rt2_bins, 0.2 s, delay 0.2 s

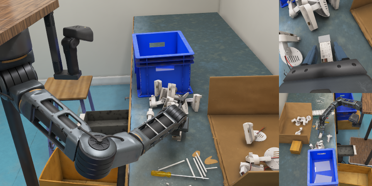R 832 231 118, 3 71 -71, 100 -5 0, 54. Camera 867 -854 881, -15 87 -48, 99 14 -5

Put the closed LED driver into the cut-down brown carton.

0 128 128 128 130 127 128 108
